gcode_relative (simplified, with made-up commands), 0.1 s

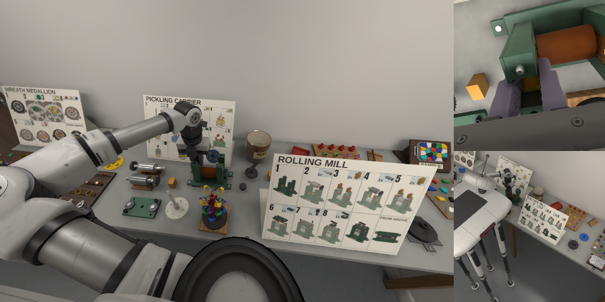R 622 187 988, 0 0 -100, 4 -100 0, 21. Base. Head 9 46. Camera 250 12 1457, 69 10 -72, 15 -99 0

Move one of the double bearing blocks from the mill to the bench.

G91 G1 X0.1 Y-0.1 Z19.7 A0.0 B0.0 C0.0 S0.0
